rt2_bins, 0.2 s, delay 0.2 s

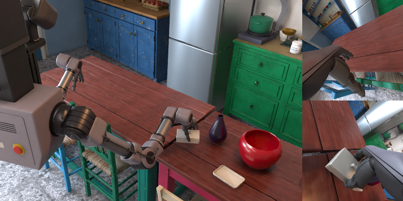R 598 -537 875, 5 -25 -97, 98 20 0, 68, tips 15 9 125, 25 93 127, 5 92 125, -15 91 121, -36 87 110. L 690 174 1022, -3 2 -100, -99 -11 3, 96, tips 15 12 123, 26 -105 124, 5 -106 125, -16 -106 122, -40 -102 103. Base. Camera -720 -714 1898, 82 24 -52, 29 -96 1

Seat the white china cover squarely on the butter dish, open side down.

0 110 101 128 128 128 100 113 128 128 128 128 128 128 128 128 128 128 128 128 128 128 128 128 128 128 128 128 128 0 128 128 128 128 128 128 128 128 128 128 128 128 128 128 128 128 128 128
